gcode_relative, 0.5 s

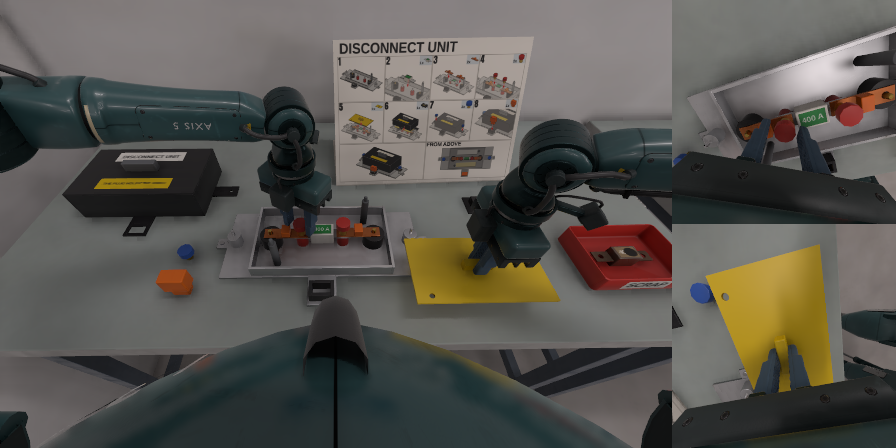R 354 -235 66, 0 -1 -100, -100 -2 0, 13. L 443 67 59, 0 3 -100, -50 -87 -2, 38. Base. Head 0 50. Camera 106 0 458, 64 0 -77, 0 -100 0

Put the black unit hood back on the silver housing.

T1 G91 G1 X43.9 Y124.6 Z31.3 A0.0 B0.0 C0.0 S0.0
T2 G91 G1 X30.7 Y72.3 Z39.7 A-0.4 B-0.3 C24.8 S34.1
